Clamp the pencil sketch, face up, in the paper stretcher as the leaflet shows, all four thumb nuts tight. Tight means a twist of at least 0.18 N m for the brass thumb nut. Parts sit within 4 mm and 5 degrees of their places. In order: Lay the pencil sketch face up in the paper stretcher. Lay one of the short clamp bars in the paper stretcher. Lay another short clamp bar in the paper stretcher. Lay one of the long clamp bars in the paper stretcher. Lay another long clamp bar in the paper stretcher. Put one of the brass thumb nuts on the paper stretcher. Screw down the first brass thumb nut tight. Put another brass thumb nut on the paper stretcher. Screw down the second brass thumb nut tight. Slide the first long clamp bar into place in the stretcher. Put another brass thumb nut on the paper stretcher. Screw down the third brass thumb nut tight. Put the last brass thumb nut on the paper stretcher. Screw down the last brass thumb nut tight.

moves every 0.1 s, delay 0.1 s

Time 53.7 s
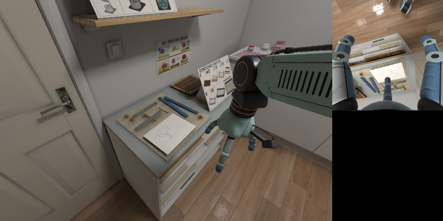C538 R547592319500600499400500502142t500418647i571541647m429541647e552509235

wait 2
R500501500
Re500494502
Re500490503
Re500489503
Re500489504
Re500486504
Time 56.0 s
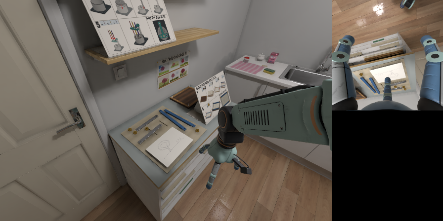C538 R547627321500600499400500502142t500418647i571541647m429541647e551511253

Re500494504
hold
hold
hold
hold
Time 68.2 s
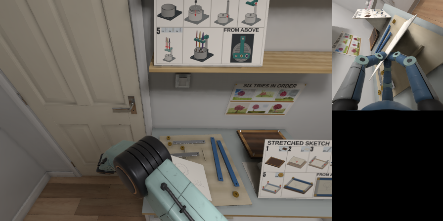C538 R498652332595530503470595499000t500489647i506503646m495503646e487571294

R531488521501491497500t500512494i486492491m516492490
R540496526501490498500i485492490m517491489
R544499528500492499500t500513493i484491489m518490488
R544500529500493500500t500514492i483491488m518490487
R544501528500494500500t500515492i482490487m519489486
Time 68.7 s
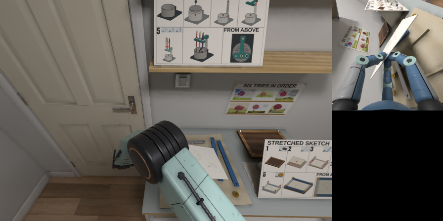C538 R519646346595526518474597495000t500489646i506502646m495502646e499560298

R545502527500495500500
R545502527
R545501526500498500500
R545501525
R545501524
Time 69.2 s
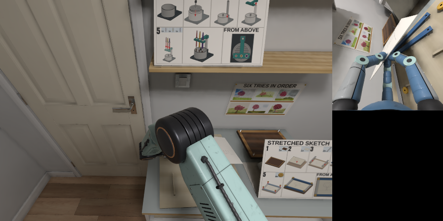C538 R541646359594526523474596494000t500490646i506502646m495502646e511557305

R544501524
R544501523501500499500
R546501522501501499500
R546501521500502500500
R545501521500502500500
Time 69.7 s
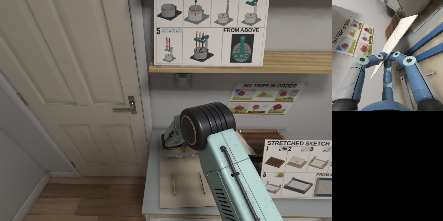C538 R565647371594526523475597494000t500490646i506502646m495502646e525558311

R544501521500503500500
R544501520500503500500
R545501518501503500500
R545501517501504500500
R544500517500504500500
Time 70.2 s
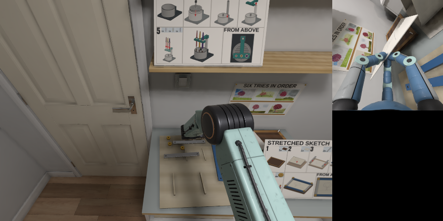C538 R590647382595526517474597495000t500490646i506502646m495502646e540563317

R546501517500504500500
R548501517500505499500
R549501516500505499500
R551501515501505500500
R551501514501506500500
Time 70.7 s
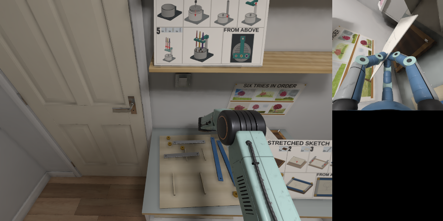C538 R615648390596526508474597498000t500490646i506502646m495502646e554572321

R548502513500505500500
R537505510500504500500
R525507507
R512507504500501499500
R504505501
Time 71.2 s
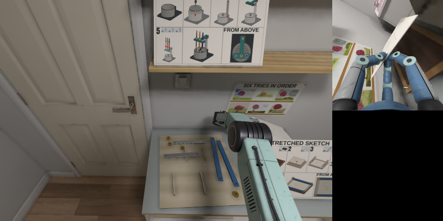C538 R638650396596527499473596500000t500490646i506502646m495502646e566586324

hold
hold
hold
R499504501
R499509501500499500500
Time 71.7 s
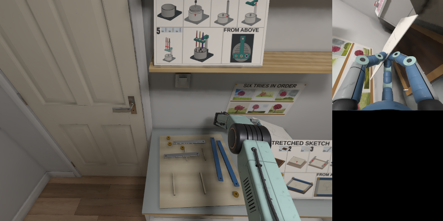C538 R639651396597526499474597500000t500490646i506502646m495502646e566588324

R499515501500498500500
R499519501500498500500
R499519501
R499517501500499500500
R499515500
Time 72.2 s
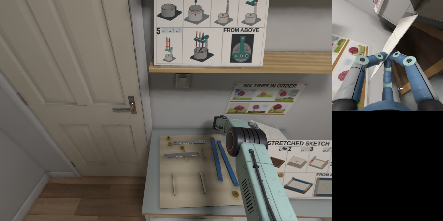C538 R638660397597526501474597500000t500490646i506502646m495502646e566595325

R499512500500499500500
R500509500
R500506500
R500503500
hold
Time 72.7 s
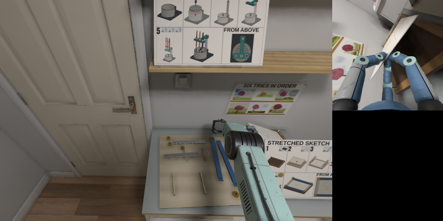C538 R638665397596526502474596499000t500490646i506502646m495502646e566598325

hold
R500498500
R500496500
R501496500
hold
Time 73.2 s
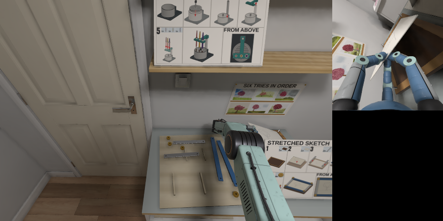C538 R638664397596526502474596499000t500490646i506502646m495502646e566598325

R502502499
R502504499
R501504500
R500504500
hold
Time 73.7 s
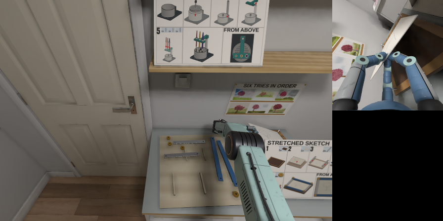C538 R639666397596526502474596499000t500490646i506502646m495502646e567599325

hold
hold
R500502500500501500500
R499504500500501501500
R497508501500501503500
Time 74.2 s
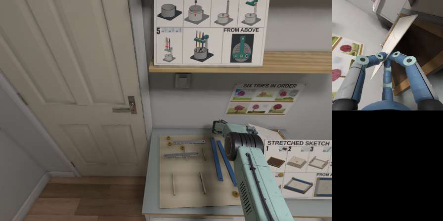C538 R639666396596527501473596500000t500490646i506502646m495502646e567600325

R496512501500502504500
R496515500500502504500
R496515500500500504500
R496514500500500505500
R497514500500500505500
